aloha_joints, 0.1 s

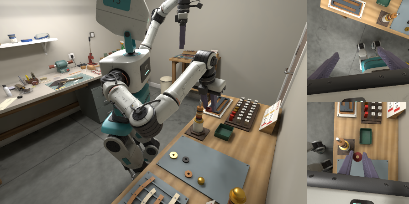R joints 84 48 -59 104 -87 95 -2, 491 -174 216, 20 31 -93, 84 -54 0, 30. L joints 160 29 -117 87 148 -107 52, 337 160 439, 0 0 -100, 0 -100 0, 128. Torso joints 337. Base. Camera 389 -832 604, -22 85 -49, 97 22 -5
[2.791, 0.506, -2.041, 1.516, 2.577, -1.869, 0.908, 1.00, 1.463, 0.845, -1.026, 1.813, -1.515, 1.658, -0.033, 0.23, 0.337, 0.000, 0.000, 0.000]

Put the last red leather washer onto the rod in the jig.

[2.792, 0.506, -2.040, 1.516, 2.577, -1.869, 0.908, 1.00, 1.515, 0.759, -1.020, 1.843, -1.493, 1.687, 0.062, 0.01, 0.337, 0.000, 0.000, 0.000]
